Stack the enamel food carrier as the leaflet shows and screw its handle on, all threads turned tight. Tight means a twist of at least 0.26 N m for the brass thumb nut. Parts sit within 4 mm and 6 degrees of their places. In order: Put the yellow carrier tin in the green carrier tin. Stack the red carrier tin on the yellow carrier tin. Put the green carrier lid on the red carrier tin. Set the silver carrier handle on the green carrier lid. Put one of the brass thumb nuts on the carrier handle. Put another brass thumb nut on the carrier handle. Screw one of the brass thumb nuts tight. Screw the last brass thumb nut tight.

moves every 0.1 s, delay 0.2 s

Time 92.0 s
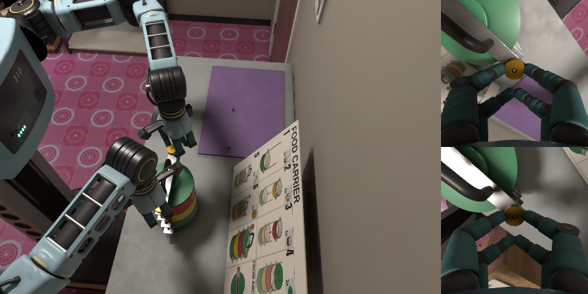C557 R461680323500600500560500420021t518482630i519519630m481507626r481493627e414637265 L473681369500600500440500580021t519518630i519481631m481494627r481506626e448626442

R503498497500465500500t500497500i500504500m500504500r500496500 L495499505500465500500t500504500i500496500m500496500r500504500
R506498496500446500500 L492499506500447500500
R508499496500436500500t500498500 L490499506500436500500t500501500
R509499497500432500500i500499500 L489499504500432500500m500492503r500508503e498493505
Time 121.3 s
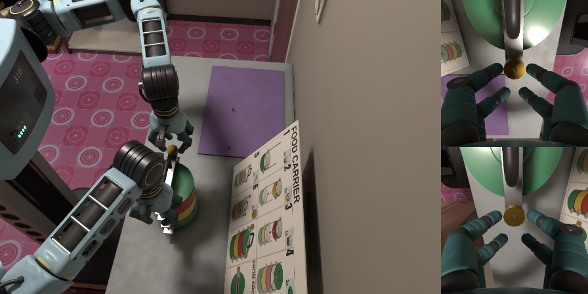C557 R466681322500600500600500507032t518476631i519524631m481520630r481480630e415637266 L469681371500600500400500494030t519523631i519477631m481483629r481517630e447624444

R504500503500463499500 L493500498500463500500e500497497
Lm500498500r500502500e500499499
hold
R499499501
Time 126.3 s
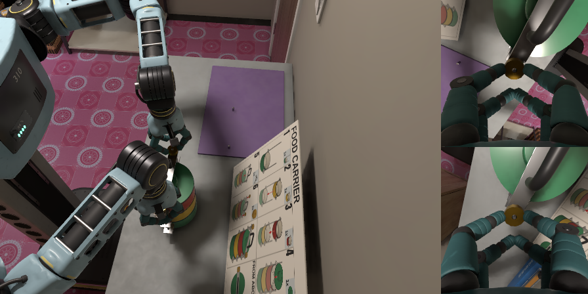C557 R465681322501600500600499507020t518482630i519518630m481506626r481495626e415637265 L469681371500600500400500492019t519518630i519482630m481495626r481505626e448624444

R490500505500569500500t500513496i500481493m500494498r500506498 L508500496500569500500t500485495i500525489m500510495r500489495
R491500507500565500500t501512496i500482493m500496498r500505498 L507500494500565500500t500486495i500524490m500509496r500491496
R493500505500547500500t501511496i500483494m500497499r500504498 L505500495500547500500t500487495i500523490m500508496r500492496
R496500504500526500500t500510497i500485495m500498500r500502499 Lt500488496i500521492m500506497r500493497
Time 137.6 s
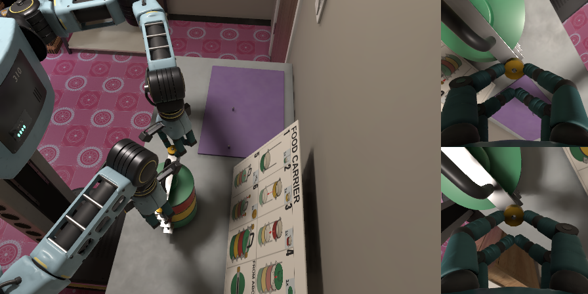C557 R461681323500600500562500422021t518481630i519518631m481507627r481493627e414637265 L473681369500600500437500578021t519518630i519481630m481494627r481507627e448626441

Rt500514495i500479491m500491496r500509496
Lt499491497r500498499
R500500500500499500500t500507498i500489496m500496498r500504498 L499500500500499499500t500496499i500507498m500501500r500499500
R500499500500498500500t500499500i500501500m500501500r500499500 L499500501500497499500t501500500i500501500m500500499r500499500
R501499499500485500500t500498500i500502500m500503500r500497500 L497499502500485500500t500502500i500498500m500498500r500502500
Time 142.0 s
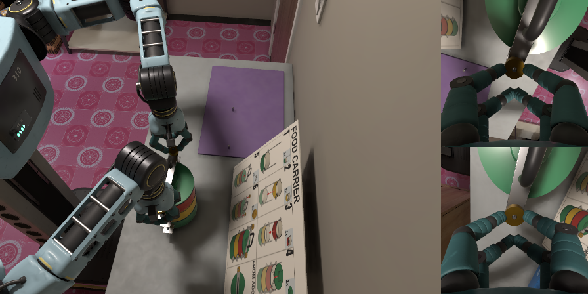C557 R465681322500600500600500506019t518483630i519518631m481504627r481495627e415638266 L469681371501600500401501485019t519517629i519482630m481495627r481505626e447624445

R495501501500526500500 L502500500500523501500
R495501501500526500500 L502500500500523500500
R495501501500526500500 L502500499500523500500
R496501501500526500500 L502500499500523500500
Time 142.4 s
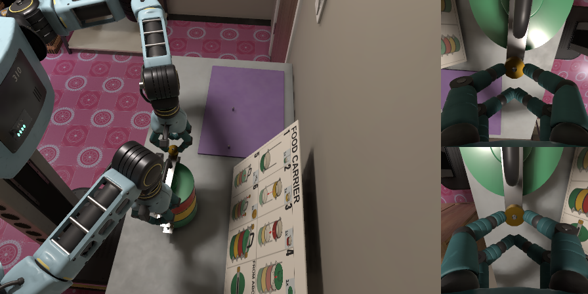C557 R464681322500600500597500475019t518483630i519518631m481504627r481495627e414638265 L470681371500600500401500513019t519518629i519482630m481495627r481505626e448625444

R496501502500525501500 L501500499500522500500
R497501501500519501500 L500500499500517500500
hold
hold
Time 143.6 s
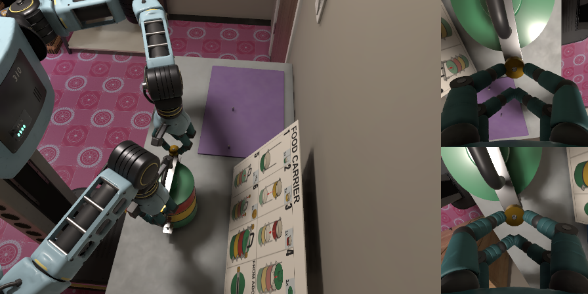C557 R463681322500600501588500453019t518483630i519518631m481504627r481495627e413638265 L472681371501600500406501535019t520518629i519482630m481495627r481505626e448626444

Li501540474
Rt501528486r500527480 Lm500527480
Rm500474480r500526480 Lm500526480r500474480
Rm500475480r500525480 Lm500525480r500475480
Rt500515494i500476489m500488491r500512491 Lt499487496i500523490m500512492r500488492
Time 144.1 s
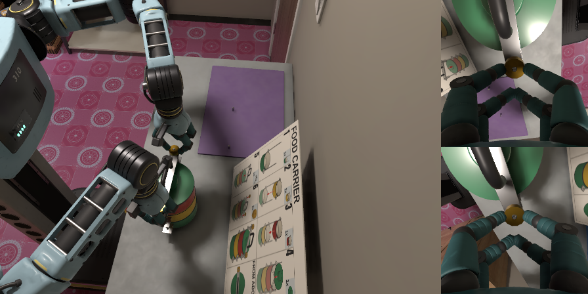C557 R462681322500600501589500453020t518482630i519518631m481504626r481494626e413638264 L472681371501600500406501534019t520518629i519482630m481495626r481505626e448626444

Rt501500500i500501500m500503500r500496500 Lt500501500i500501500m500497500r500503500
Rt500498500i500502500m500506501r500494501 Lt500502500i500498500m500494500r500506500
R499500500t500497500i500504500m500508501r500492501 Lt500504500i500496500m500492501r500508501
Rt500493500i500508500m500515503r500486503 Lt500507500i500494500m500485502r500515502
Rt501492500m500516503r500486503 Lt499507501i500493500m500485503r500515503
Rt501495500i500504500m500513503r500488503 Lt499503501i500496500m500488503r500512503
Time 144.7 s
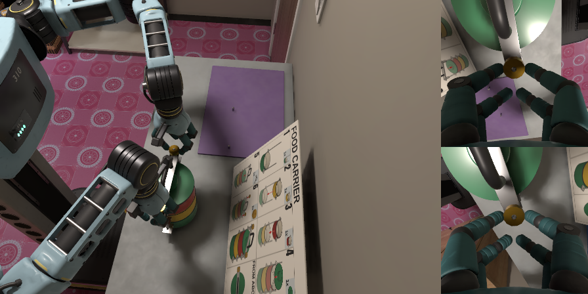C557 R463681322500600501588500453029t518478631i519522631m481513628r481486627e413638264 L472681371501600500406501535029t520523630i519478631m481486627r481514627e448626444

Rt500499500m500508502 Li500499500m500492502r500508502
R499495501500502500500t500501500 L498494500500501500500m500496502r500504502
R500487501499503500500r500498501 L497486500500502500500
R498477499t500501500 L495476502
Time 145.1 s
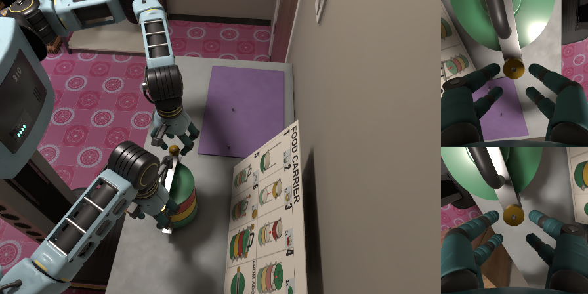C557 R462681322500600501588500452037t518473631i519527631m481526631r481474630e413638264 L472681371500600500406501535036t519526631i519474631m481474630r481526630e448626444

R493469496499501499500 L493469507500501499500
R483466489499500495500 L486466516499501496500
R471467480499500490500r500501500 L477467528499500491500m500501500r500499500
R461469472498500486500 L468469537499500486500
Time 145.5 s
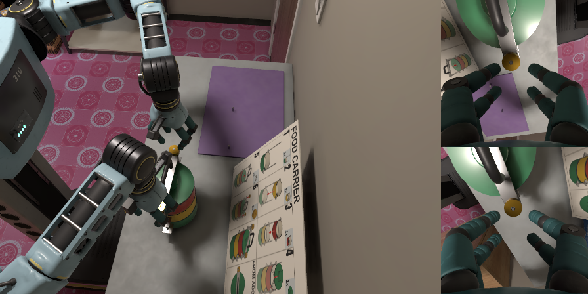C557 R461673321501600500587499451037t518474631i519527631m481526631r481473631e412635264 L470672372502600499407502536035t519526631i519474631m481473631r481527631e447622446

R455471467498500485500 L463471543499500484500
R455473467498500485500 L462473543499500485500
R459477470498500487500 L466477540499500487500
R465481474498500489500 L472481534499500489500
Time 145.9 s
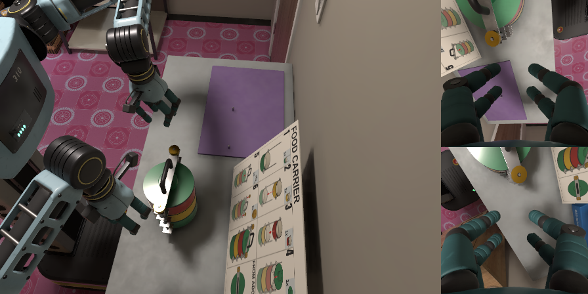C557 R449663311519598499585483451037t518474631i519527631m481526631r481474631e395632253 L460663385519598497409518537035t519526631i519474631m481474631r481526631e441617462

R472485480499501492500 L478486528500500491500
R480489486499501494500 L485490520500499494500
L491494511
L496497505
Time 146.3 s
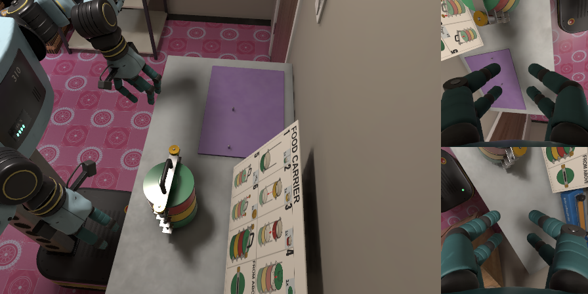C557 R439657303530595497582473450037t518474631i519526631m481526631r481474631e378631248 L452657394530595496412530536035t519526631i519474631m481474631r481526631e434615472

hold
R499500500
hold
hold
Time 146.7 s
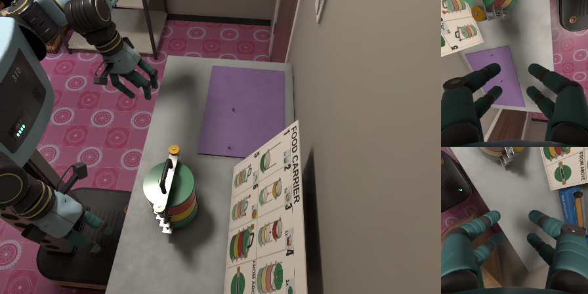C557 R438657302531595497582472450037t518474631i519527631m481526631r481474631e377631248 L451656395531595497412530536035t519526631i519474631m481474631r481526631e433615473

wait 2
L498499500
hold
L498499501
hold
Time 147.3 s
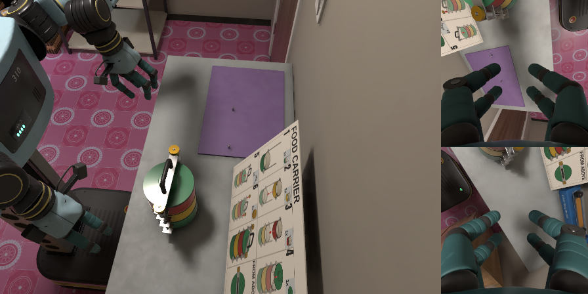C557 R438657302531595497582472450037t518474631i519527631m481526631r481474631e376631248 L451656395531595497411530536035t519526631i519474631m481474631r481526631e433615473

hold
hold
hold
hold
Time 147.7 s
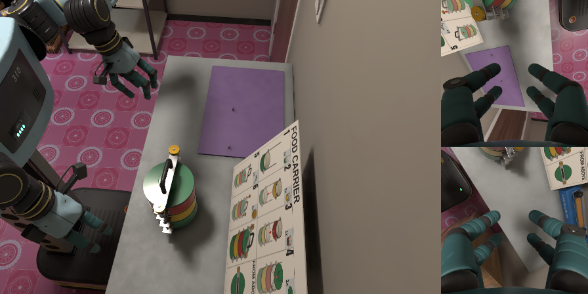C557 R438657302531595497582472450037t518474631i519527631m481526631r481474631e376631248 L451656395531595497412530536035t519526631i519474631m481474631r481526631e433615473

hold
hold
hold
hold
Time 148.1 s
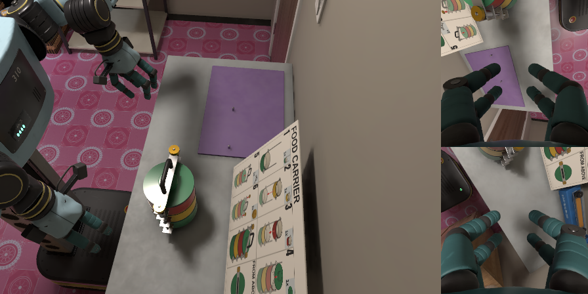C557 R438657302531595497582472450037t518474631i519527631m481526631r481474631e376631248 L451656395531595497412530536035t519526631i519474631m481474631r481526631e433615473

done
